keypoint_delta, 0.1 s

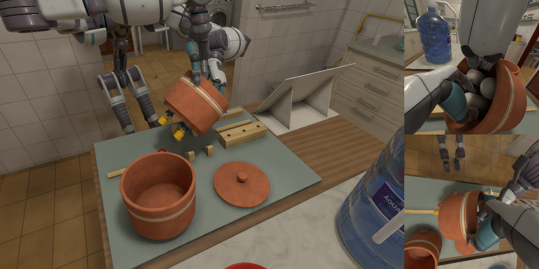R -7 329 664, 4 67 -74, 16 73 67, 2, tips 23 48 152, 29 71 153, 6 70 156. L 6 448 731, -48 80 -35, -58 1 82, 39, tips 19 -29 153, 32 -86 154, 4 -91 155. Base. Camera 656, 1 64 77, 100 -2 0

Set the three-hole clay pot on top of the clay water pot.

R485469492516511509518502504t502526489i500487494m501484492 L496465492532517503512515525t507469490i499517495m502513497 B500500500
